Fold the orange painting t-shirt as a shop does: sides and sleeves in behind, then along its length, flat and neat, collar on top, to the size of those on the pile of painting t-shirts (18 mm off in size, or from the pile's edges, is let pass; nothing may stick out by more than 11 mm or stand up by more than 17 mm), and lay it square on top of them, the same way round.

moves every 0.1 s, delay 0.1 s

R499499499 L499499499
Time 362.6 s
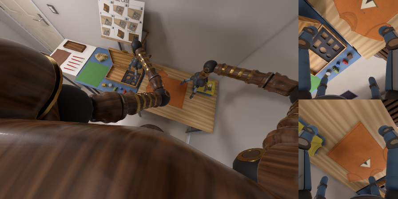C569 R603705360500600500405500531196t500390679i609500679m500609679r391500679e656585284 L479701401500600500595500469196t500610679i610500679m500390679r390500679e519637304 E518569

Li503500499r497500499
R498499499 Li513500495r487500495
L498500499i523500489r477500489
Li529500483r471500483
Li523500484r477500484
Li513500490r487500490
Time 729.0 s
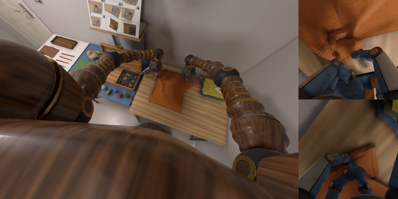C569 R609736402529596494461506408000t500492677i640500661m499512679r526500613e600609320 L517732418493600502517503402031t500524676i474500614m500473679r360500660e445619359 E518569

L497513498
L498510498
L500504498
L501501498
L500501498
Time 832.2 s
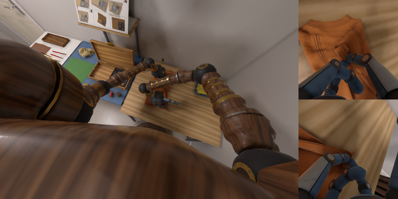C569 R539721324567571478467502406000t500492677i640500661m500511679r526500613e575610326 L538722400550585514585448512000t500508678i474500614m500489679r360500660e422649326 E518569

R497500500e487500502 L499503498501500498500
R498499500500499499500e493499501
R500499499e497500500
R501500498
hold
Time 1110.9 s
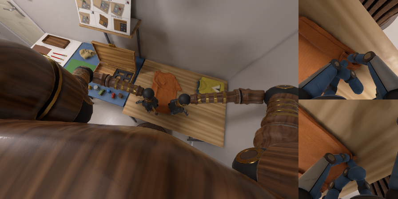C569 R556725311492600502468500405001t500492678i640500661m498512679r526500613e647600290 L507719314508600497468500405006t500511676i474500614m500485678r359500661e401629339 E518569

L501493501
hold
hold
L500499499
L500499500
L502495505501498500500e503497504
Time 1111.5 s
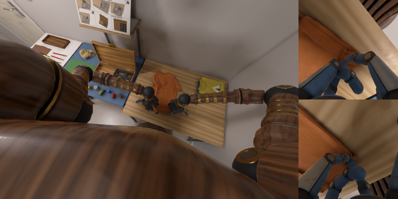C569 R556725310492600502468500405001t500492678i640500661m498512679r526500613e647600290 L507716315508600497468500405006t500511676i474500614m500485678r359500661e401628340 E518569

L503491510501496501500
L504489513500496501500
L506489515500495500500
L506488517500495500500
L506487518500494501500
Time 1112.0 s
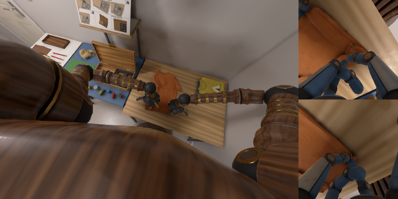C569 R555725310492600502468500405001t500492678i640500661m498512679r526500613e647600290 L509711322508600498476500403006t500511676i474500614m500485678r359500661e402627341 E518569

L507488520500493501500
L508489522500493501500
L510491524500493501500
L511493525501493501500e512499508
L513493526501492501500e514498509
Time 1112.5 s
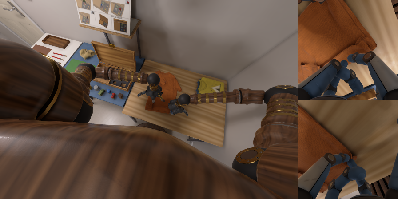C569 R556725310492600502468500405001t500492678i640500661m498512679r526500613e647600290 L514705335506600498488499401006t500511676i474500614m500485678r359500661e406627343 E518569

L514493528501492501500e515499508
L515494528500492501500e517500508
L516494528500492501500e518500508
L518494528501491500500e520500508
L518496528501491500500e521499509
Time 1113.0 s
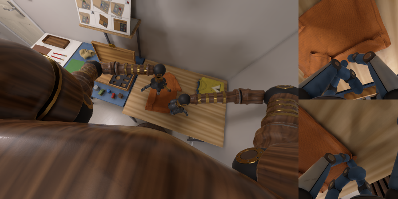C569 R555725310492600502468500405001t500492678i640500661m498512679r526500613e647600290 L522702351504600499504498400006t500511676i474500614m500485678r359500661e415627347 E518569

L518497527501492501500
L518498526501492501500
L518499524501492500500
L518499523501493500500
L519499521501493501500e524496508
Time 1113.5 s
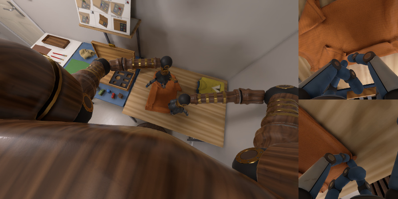C569 R555724310492600502468500405001t500492678i640500661m498512679r526500613e647600290 L532701366502600499520499402006t500511676i474500614m500485678r359500661e426626352 E518569

L519500518501493501500e525495508
L519500517501493500500e523496506
L518500516501494500500e522497505
L516501514501495500500e521497504
L515501512501495500500e520497503
